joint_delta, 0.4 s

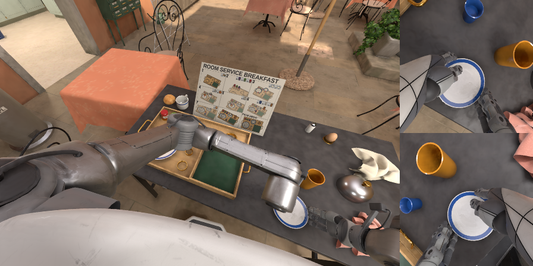R joints 8 97 -59 132 -138 19 -22, 307 -306 921, 28 85 -45, 23 -52 -83, 39, tips 30 104 101, 29 152 109, 4 167 108, -20 157 105. L joints 58 0 -81 96 -141 68 -8, 307 -308 921, -16 -87 -46, -45 -35 82, 40, tips 31 -105 101, 29 -155 104, 4 -168 107, -20 -158 104. Torso joints 833. Base. Head 14 54. Camera 124 14 1522, 56 15 -81, 25 -97 0

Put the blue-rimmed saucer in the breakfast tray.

R506509498506512491494497t500500500i500503496m501493507r501498502 L502500505505503498500497t500500500i500500500m501506507r501503503 B500500500
